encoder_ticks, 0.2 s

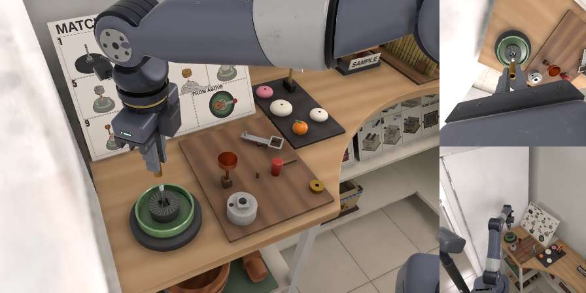R joints 13 44 57 0 79 0, 601 -126 173, -1 1 -100, -22 -97 0, 13. Torso joints 516. Camera 453 244 596, 9 -70 -71, -99 -14 1
2199,2554,2694,2050,2950,2043,13,516

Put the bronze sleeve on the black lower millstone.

2199,2557,2713,2050,2926,2043,0,516
